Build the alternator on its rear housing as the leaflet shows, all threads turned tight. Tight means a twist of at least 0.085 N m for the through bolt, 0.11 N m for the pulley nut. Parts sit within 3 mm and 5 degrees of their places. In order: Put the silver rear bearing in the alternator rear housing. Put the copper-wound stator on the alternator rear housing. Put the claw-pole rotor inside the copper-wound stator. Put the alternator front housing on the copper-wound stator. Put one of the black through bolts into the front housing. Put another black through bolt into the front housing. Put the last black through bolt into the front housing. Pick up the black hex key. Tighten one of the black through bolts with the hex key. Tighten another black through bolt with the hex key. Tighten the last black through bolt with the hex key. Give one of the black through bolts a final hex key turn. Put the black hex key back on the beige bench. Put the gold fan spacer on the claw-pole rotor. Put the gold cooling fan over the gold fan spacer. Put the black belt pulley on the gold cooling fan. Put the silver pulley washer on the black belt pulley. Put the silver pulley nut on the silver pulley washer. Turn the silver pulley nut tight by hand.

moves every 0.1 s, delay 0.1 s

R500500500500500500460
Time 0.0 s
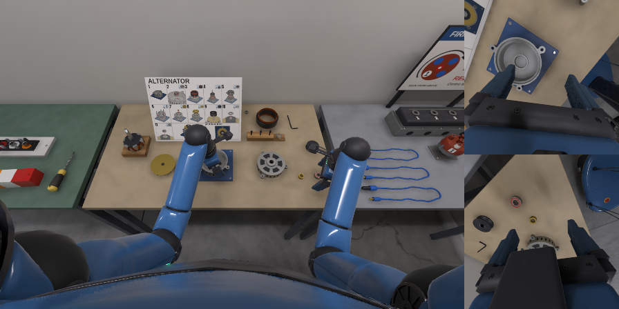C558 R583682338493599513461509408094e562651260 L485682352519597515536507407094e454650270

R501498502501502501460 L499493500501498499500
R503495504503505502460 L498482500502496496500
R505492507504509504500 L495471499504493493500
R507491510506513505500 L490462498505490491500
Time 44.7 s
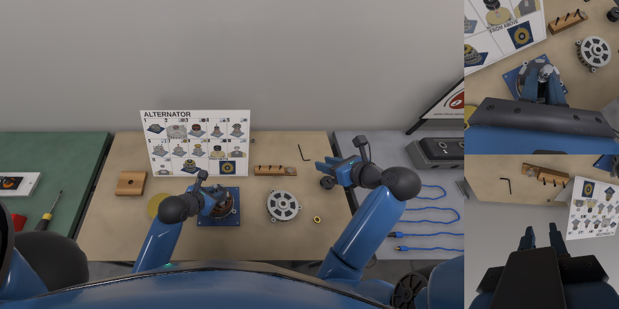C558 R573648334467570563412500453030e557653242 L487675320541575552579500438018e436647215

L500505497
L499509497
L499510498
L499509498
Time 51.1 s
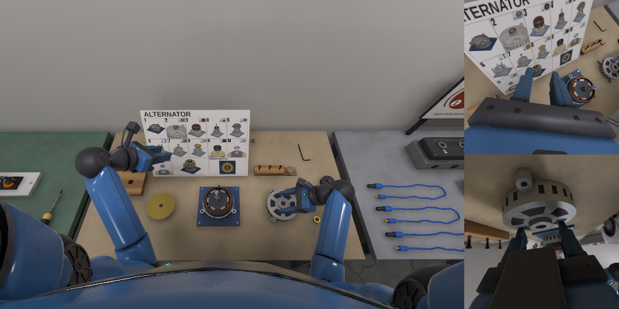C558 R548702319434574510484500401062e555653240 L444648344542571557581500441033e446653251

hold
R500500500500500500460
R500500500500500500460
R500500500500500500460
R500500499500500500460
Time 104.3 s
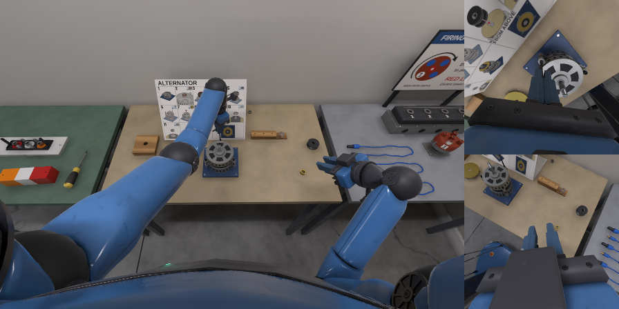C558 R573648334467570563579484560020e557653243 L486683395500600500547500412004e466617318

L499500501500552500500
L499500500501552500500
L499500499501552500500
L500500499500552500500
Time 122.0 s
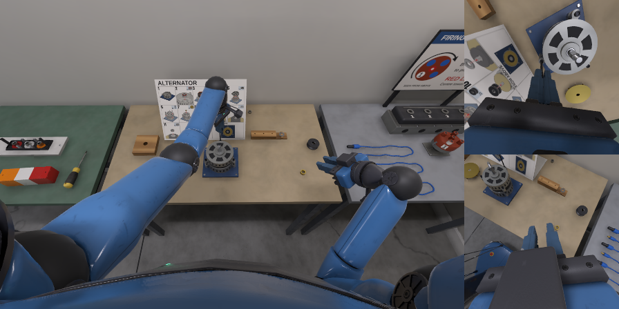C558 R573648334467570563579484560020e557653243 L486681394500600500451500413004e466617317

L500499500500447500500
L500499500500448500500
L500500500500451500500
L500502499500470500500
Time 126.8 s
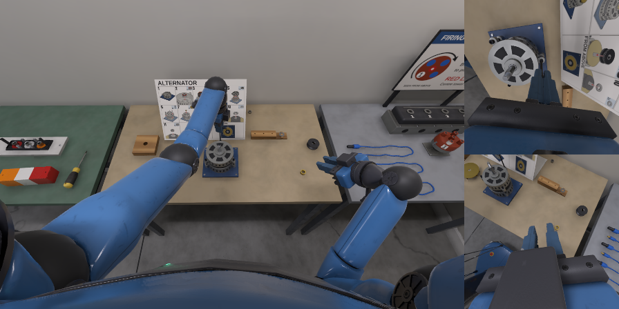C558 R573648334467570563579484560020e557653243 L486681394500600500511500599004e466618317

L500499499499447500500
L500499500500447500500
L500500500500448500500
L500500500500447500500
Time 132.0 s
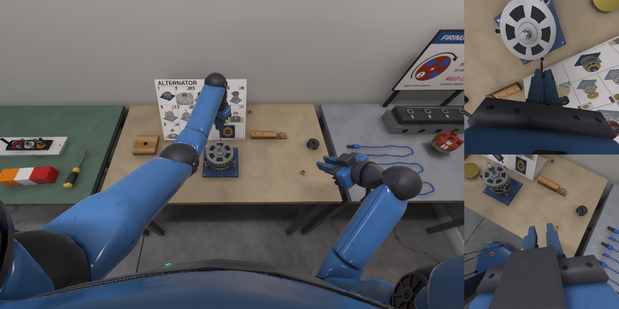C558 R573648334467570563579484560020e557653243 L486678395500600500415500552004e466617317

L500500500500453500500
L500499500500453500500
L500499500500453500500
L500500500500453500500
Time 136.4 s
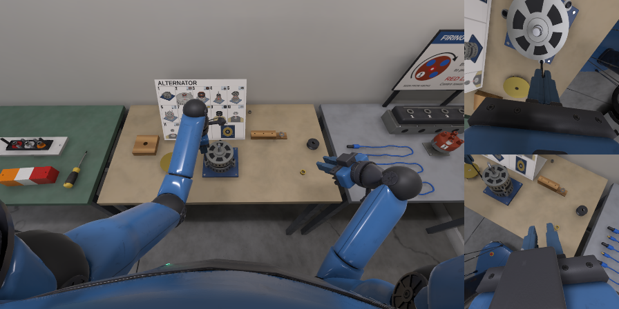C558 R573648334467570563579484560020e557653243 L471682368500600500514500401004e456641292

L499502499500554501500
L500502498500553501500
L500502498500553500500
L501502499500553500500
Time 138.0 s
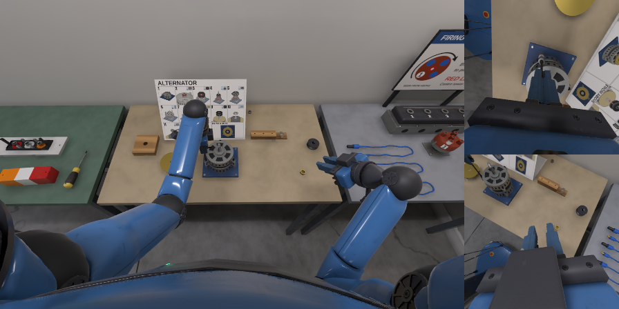C558 R573648334467570563579484560020e557653243 L471682368500600501500499600004e456642291

L500502500500553500500
L500502500500553500500
L500502500500553500500
L500502500500553500500
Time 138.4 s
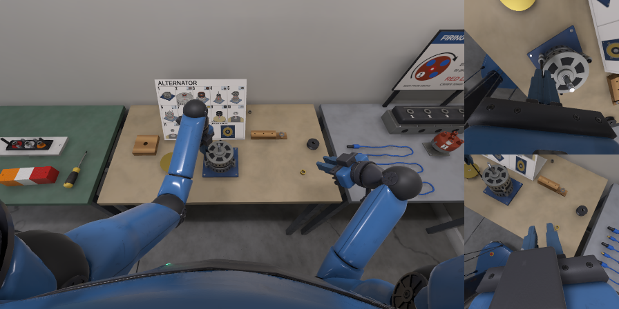C558 R573648334467570563579484560020e557653243 L471682368500600500580500561004e456641292

L500502500500550500500
L500502500501531500500
hold
L500502500500502500500
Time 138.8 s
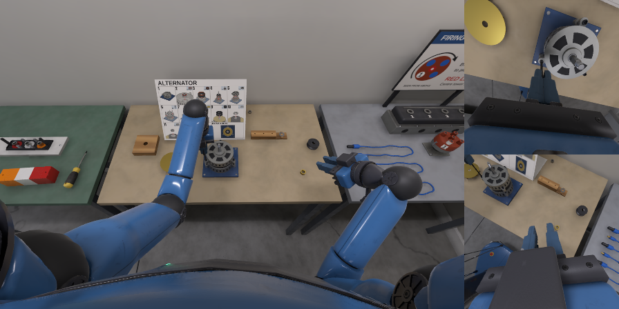C558 R573648334467570563579484560020e557653243 L471682368500600500600500508004e456641291

hold
hold
L500497500
L500494500500496500500
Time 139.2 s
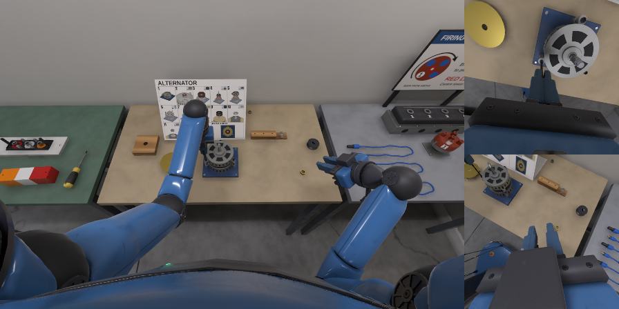C558 R573648334467570563579484560020e557653243 L471682368500600500600500506004e456642291

L500495500500477500500
L500498500500457500500
L500499500500449500500
L500499499500448500500
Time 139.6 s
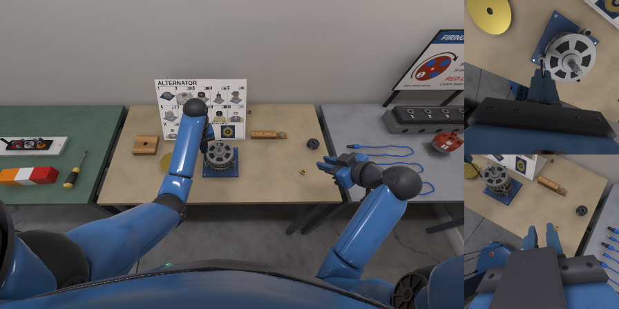C558 R573648334467570563579484560020e557653243 L471681368500600500592500540004e456641291

L500499499500447500500
L500500500500447500500
L500500500500448499500
L500500500500448499500
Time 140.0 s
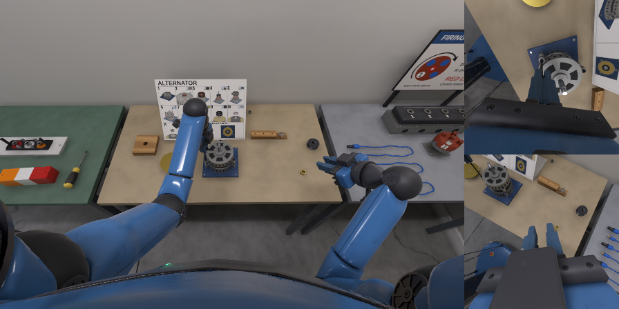C558 R573648334467570563579484560020e557653243 L471681368500600500534500594004e456641291

L500500500499447500500
L500499500499447500500
L500499500500447500500
L500500499500448500500
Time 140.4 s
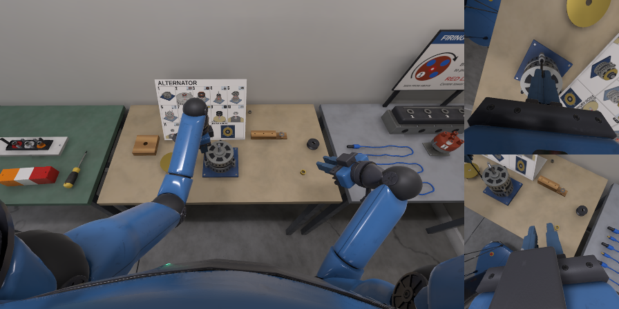C558 R573648334467570563579484560020e557653243 L471681368500600500446500584004e456641292

L500500499500448500500
L500500500500447500500
L500500500500447500500
L500499500500447499500
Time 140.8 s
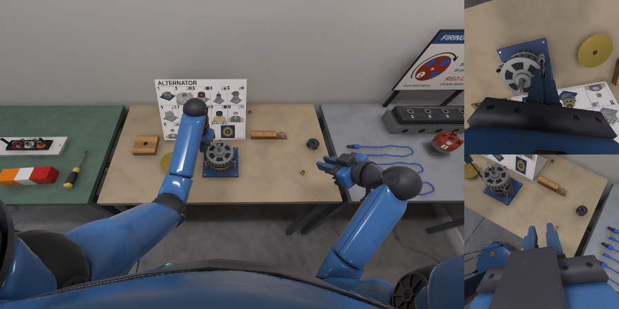C558 R573648334467570563579484560020e557653243 L471681368500600500404500529004e456641291

L500499500500447499500
L500500500500448500500
L500500500500448500500
L500499500500447500500
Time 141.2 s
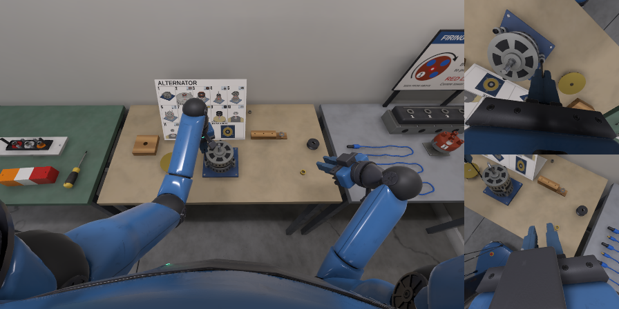C558 R573648334467570563579484560020e557653243 L471681368500600500413500450004e456641291

L500499500500447500500
L500500500500448500500
L500500499500448499500
L500500499500447499500
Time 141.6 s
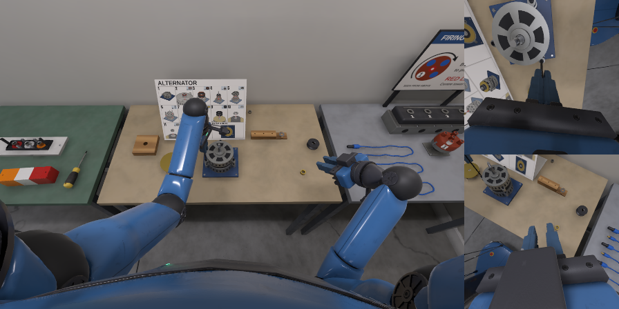C558 R573648334467570563579484560020e557653243 L471681368500600500476500403004e456641292

L499500500500447500500
L499500500500451500500
L500501500500470500500
L500503500500490500500
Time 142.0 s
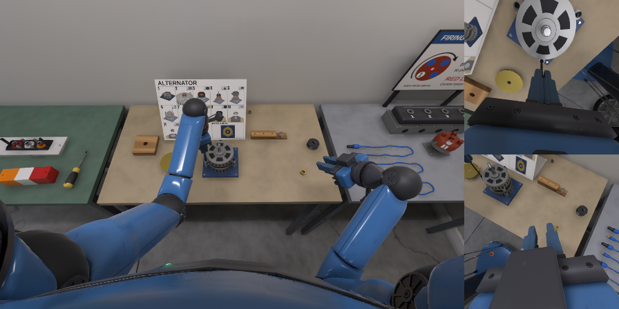C558 R573648334467570563579484560020e557653243 L471681368500600501553500415004e456641291

L500505500
L500505500500504500500
L500502500500523500500
L500502501500543500500
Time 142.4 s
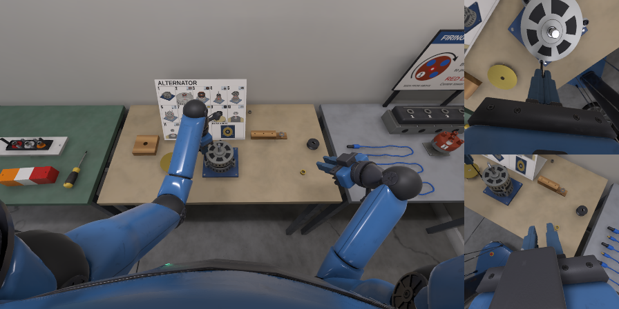C558 R573648334467570563579484560020e557653243 L471682368500600500558500419004e456642291

L500502501500551500500
L499502501500553500500
L499502500501553500500
L499502499501553500500
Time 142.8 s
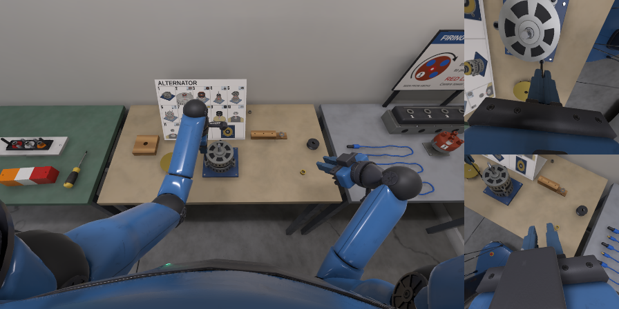C558 R573648334467570563579484560020e557653243 L471682368500600500480500402004e456642291

L500502499500553500500
L500502499500553501500
L500502499500554501500
L501502499500554500500
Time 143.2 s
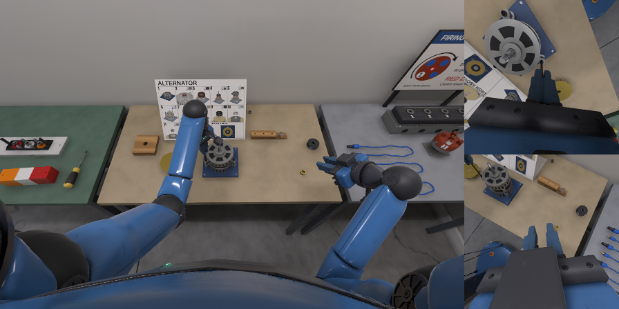C558 R573648334467570563579484560020e557653243 L471682368500600501415501447004e456642291

L501502499499553500500
L502502499499553500500
L502502500500553500500
L501502500500554500500
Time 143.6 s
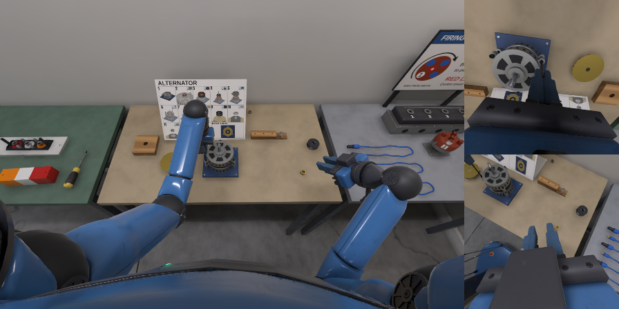C558 R573648334467570563579484560020e557653243 L471682368500600501401500515004e456642291

L501502501500554500500
L500502501500553500500
L500502501500553500500
L499502500500553500500
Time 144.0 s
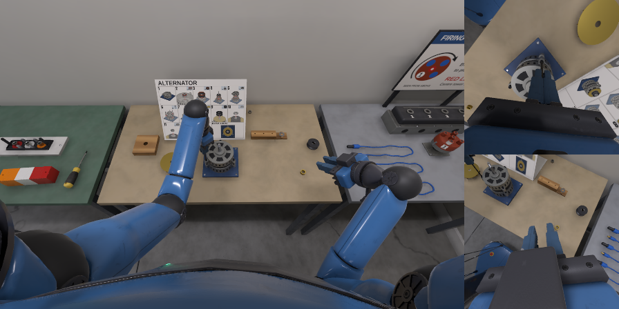C558 R573648334467570563579484560020e557653243 L471682368500600500443500582004e456641292

L499502500500553500500
L500502499500554500500
L500502499500554500500
L500502500500553500500
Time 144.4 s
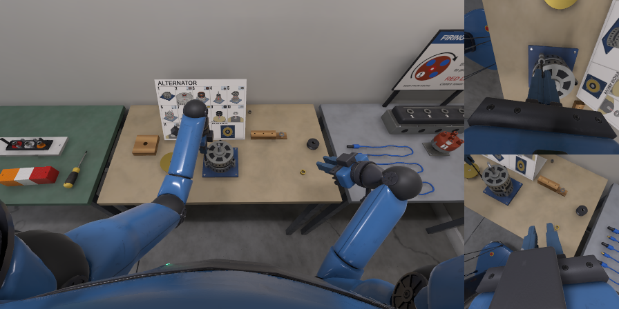C558 R573648334467570563579484560020e557653243 L471682368500600500521500598004e456642291

L500502500500553500500
L500502500500554500500
L500502500500553500500
L500501500500549500500
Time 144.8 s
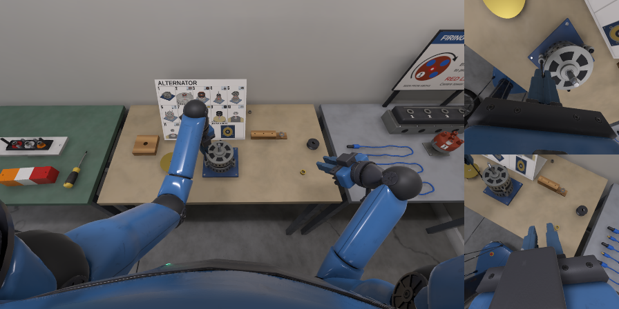C558 R573648334467570563579484560020e557653243 L471683368500600500586500552004e456641291

L500501500500531500500
hold
hold
hold
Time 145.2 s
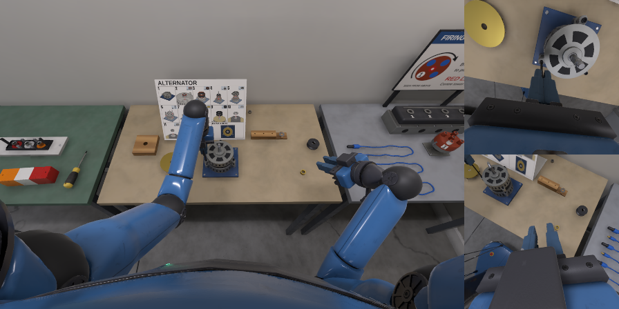C558 R573648334467570563579484560020e557653243 L471683368500600500600500507004e456641291

L500496500
L500492500500497500500
L500494500500478500500
L500498500500457500500
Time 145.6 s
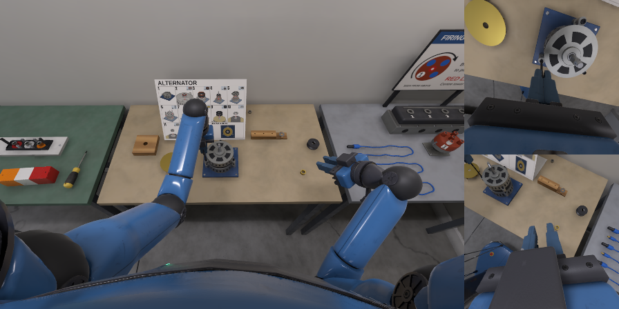C558 R573648334467570563579484560020e557653243 L471681368500600500599500514004e456641291

L500499499500449500500
L500499499500448500500
L500500500500447500500
L500500500500447500500
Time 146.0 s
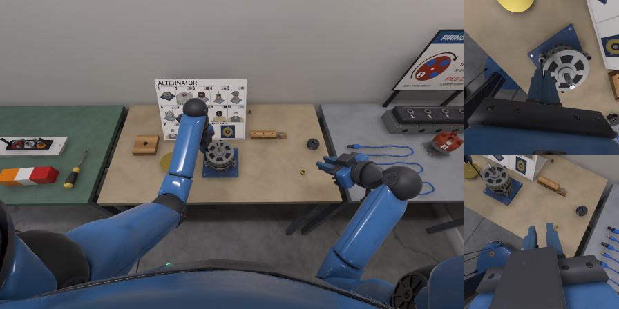C558 R573648334467570563579484560020e557653243 L471681368500600500561500579004e456641291

L500500500500448500500
L500500500500448500500
L500500500500447500500
L500499500500447499500
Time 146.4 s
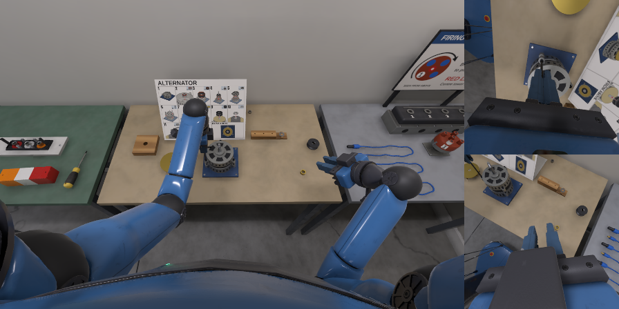C558 R573648334467570563579484560020e557653243 L471681368500600500484500599004e456641291

L500499499500447499500
L500500499500447500500
L500500500499448500500
L500500500500448500500
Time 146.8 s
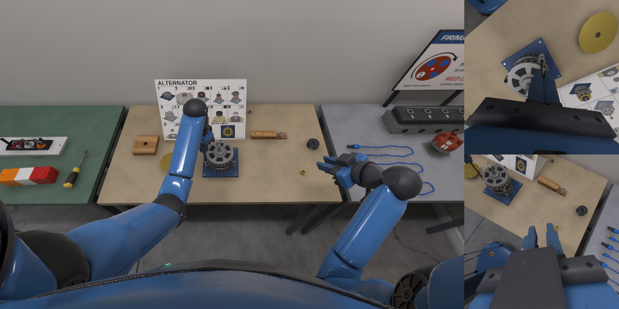C558 R573648334467570563579484560020e557653243 L471681368500600500412500548004e456641291

L500499500500447500500
L500500500500447499500
L500500500500448499500
L500500499500448500500
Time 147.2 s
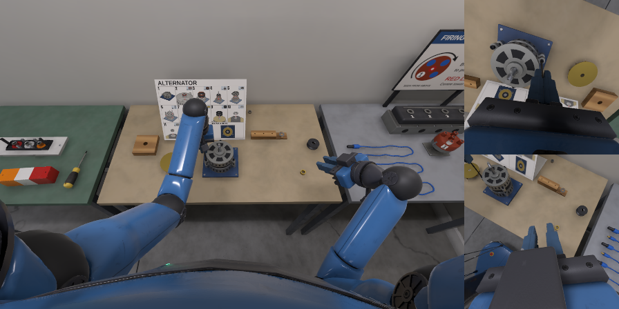C558 R573648334467570563579484560020e557653243 L471681368501600500402501479004e456641291

L500499500500447500500
L500499500500447500500
L500500500500447500500
L500500500500447500500
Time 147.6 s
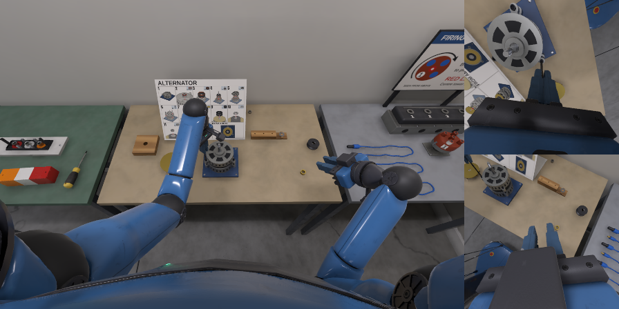C558 R573648334467570563579484560020e557653243 L471681368500600500448500414004e456641291

L500499500500448499500
L500499500500448499500
L500500499500447500500
L500500499500451500500
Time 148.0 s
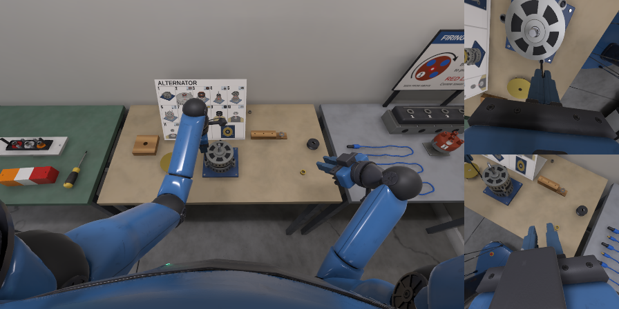C558 R573648334467570563579484560020e557653243 L471681368501600500527500404004e456641291

L500502500500470500500
L500504500500490500500
L500504500500498500500
L500504500500503500500
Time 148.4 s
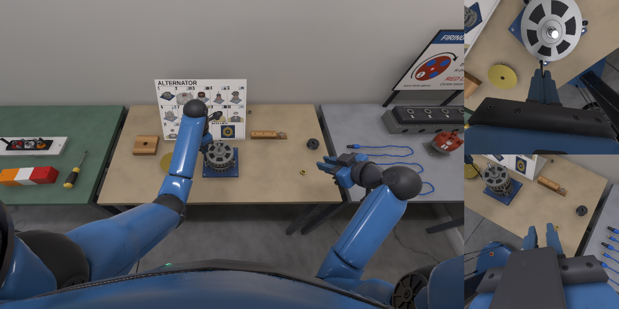C558 R573648334467570563579484560020e557653243 L471682368500600500560500420004e456642291

L500503500500523500500
L500501501500543500500
L500500501500551500500
L499500501500552500500
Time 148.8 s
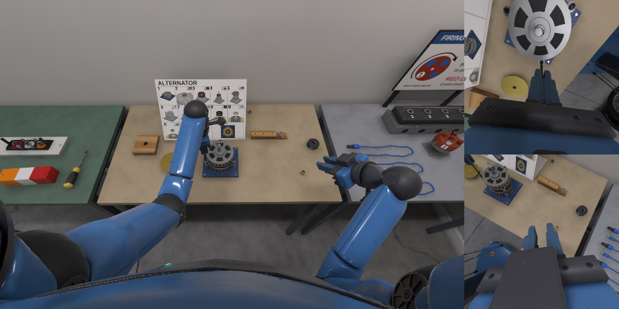C558 R573648334467570563579484560020e557653243 L471683368500600500510500401004e456641291

L499500500501553500500
L499500499501553500500
L500500499500553500500
L500500499500553500500
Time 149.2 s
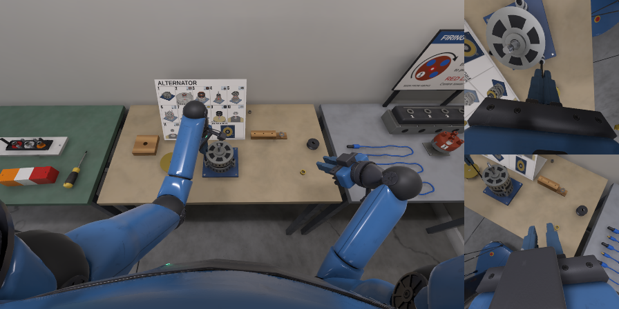C558 R573648334467570563579484560020e557653243 L471683368500600501443501418004e456642291

L501500498500552500500
L501500498500552501500
L502500499499553501500
L502500499499553500500
